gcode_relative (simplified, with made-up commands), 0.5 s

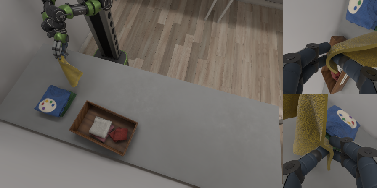R 492 -8 987, 88 22 -43, 44 -73 52, 0, tips 0 -8 147, 12 7 148, -12 6 147. L 549 101 1135, 89 5 -45, -44 -11 -89, 0, tips 0 9 146, 12 -7 147, -12 -7 148. Base. Camera 887 732 1835, -33 -9 -94, -28 96 1

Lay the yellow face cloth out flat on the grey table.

T1 G91 G1 X5.3 Y-26.6 Z17.3 A-7.7 B-0.9 C4.9 S0.0
T2 G91 G1 X-3.7 Y1.4 Z-4.8 A-2.2 B1.9 C-11.4 S0.0
